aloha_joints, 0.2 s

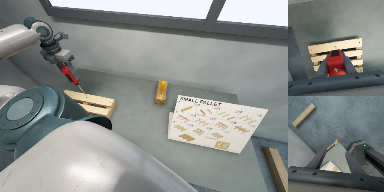R joints 118 89 -107 116 -84 100 -38, 417 -541 343, 0 0 -100, -91 41 0, 73. L joints 96 118 -93 119 89 -94 26, 235 657 274, 0 -1 -100, 41 -91 1, 42. Torso joints 775. Base. Head 37 54. Camera 110 45 731, 47 36 -81, 61 -80 0
[1.683, 2.064, -1.616, 2.085, 1.557, -1.642, 0.446, 0.33, 2.068, 1.555, -1.870, 2.030, -1.472, 1.743, -0.671, 0.57, 0.775, 0.000, 0.000, 0.000, 0.650, 0.939]

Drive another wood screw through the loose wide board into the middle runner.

[1.679, 2.072, -1.609, 2.076, 1.552, -1.646, 0.429, 0.25, 2.068, 1.555, -1.870, 2.029, -1.472, 1.742, -0.672, 0.57, 0.775, 0.000, 0.000, 0.000, 0.650, 0.939]
